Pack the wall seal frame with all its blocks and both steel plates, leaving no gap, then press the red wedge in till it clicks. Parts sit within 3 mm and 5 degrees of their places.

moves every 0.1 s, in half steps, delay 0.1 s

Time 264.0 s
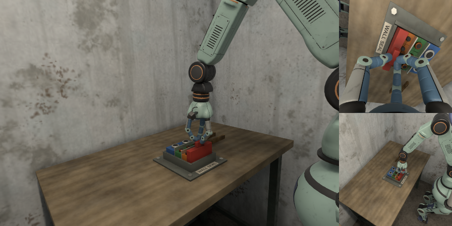C514 R520573431492600502446494584006t500484645i507506642m498507645e567441399

R507516504t500536474m536473451
hold
hold
hold
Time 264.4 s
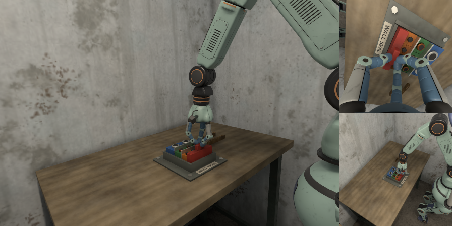C514 R521576432493600502446494584006t500484644i507506643m498507645e566443400

hold
R500510500
R501520498
R500524500
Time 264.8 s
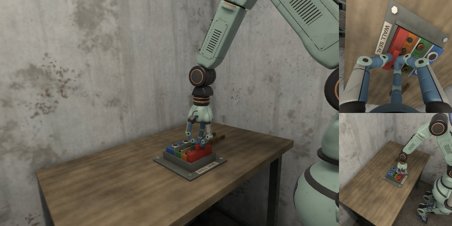C514 R521577432493600502446494584006t500484644i507506643m498507645e565443401

R500524500
R500526500
R500534500
R502534501
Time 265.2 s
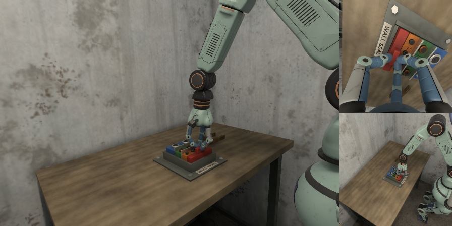C514 R521580431492600502446494584006t500484644i507507642m498507645e563444402

hold
hold
R500518500
R500504500
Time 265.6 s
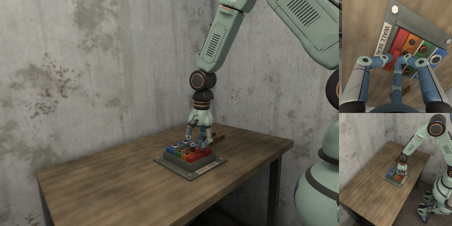C514 R521580431492600502446494584006t500485644i507507642m498508645e563445402

R499504502
R500504500
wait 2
Rt500520489i479486483m523483479
Rt500501500i499500500m501500500
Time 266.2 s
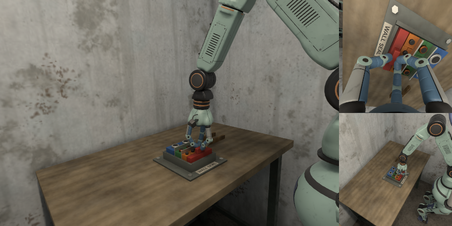C514 R521579431493600502446494584007t500484644i507507643m498508645e564444402

R500506500t500498500i502501500m498501500
Rt500496500i503502501m497501500
Rt500496500i503501500m497501499
hold
Rt500499500
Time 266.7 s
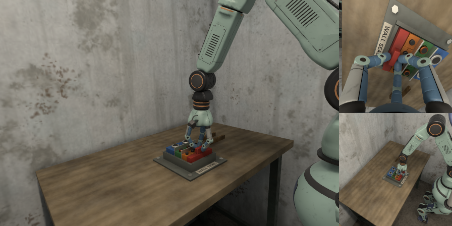C514 R521580432493600502445494584015t500479645i510509643m495510645e563445402

Rt500503500
Rt500504499
Rm499499500
hold
Rt500502500m500499500
Rt500503500m500499500
R500492500t500490501i512506502m480508501
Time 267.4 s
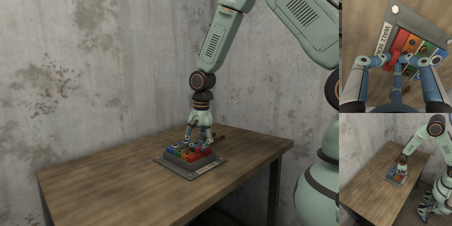C514 R521580431493600502445494584014t500482644i511509643m494510645e563445402

R500482500t500472501i525512503m464516500
R500464500t500462500i531516503m457518499
R503440497t500475501i524512502m474511500
R508426491i515507500m489504500
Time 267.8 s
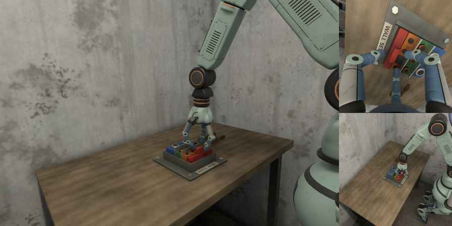C514 R521576432493600502445494584063t500458646i530519646m465522646e566442400

R513420482t500499501m499500501
R518418476t500501500
R522422472i501501500
R521436473
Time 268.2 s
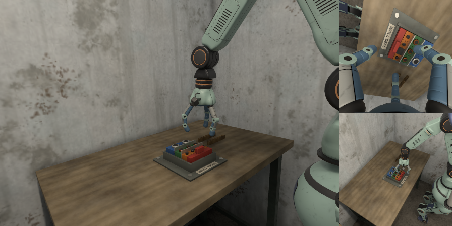C514 R524559428492600503445494584089t500447647i545526646m454526647e577434390

R514454481
R506474490
hold
R500500500
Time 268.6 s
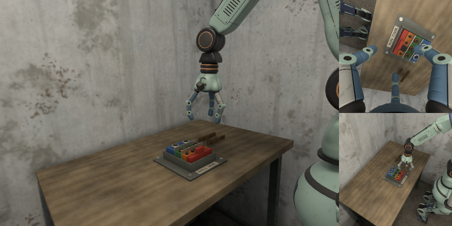C514 R527548424493600502446494584089t500448647i545526646m454526647e586430383

hold
hold
R500500500
hold
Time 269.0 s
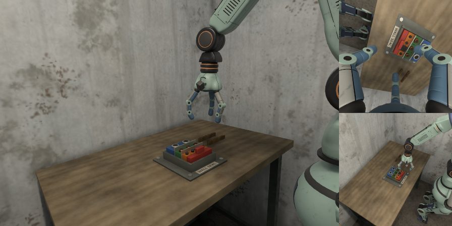C514 R527548424493600502446494584089t500448647i545526646m454526647e586430383

hold
hold
hold
hold
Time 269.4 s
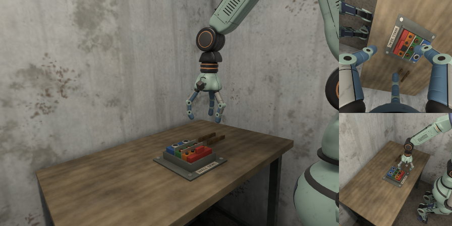C514 R527548424493600502446494584089t500448647i545526646m454526647e586430383

done
